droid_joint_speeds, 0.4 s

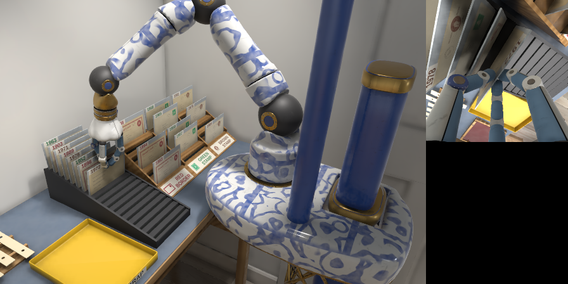R joints 12 40 48 106 -44 48 -121, 498 189 153, 10 1 -99, -99 0 -10, 6, tips 0 -11 146, 8 5 147, -10 6 146. Torso joints 579. Base. Camera -192 815 704, 42 -77 -47, -87 -49 3

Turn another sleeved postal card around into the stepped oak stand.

[0.03, -0.04, 0.04, -0.01, 0.04, 0.04, -0.03, 1.00, 0.000, -0.008, 0.000, 0.005, 0.002, -0.001, 0.007, -0.006, 0.001, 0.000, 0.000, 0.000, 0.000]
